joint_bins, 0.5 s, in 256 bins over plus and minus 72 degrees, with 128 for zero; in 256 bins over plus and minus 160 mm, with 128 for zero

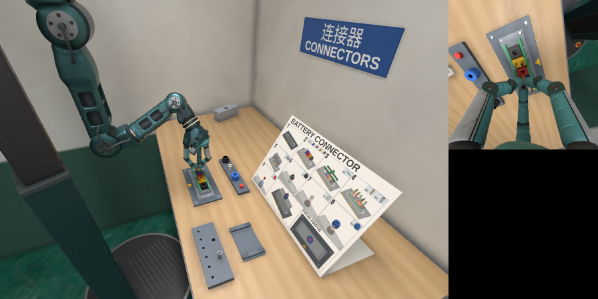R joints 26 -7 127 -28 -91 -140, 309 -169 904, -1 1 -100, -28 96 1, 7, tips 0 -11 152, 10 6 152, -11 7 152. Torso joints 745. Base. Camera -83 -735 1432, 56 60 -56, 72 -69 -2

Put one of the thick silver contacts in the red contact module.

129 125 125 129 135 131 0 128 128 128 128 128 128 128 128 128 128 128 128 128
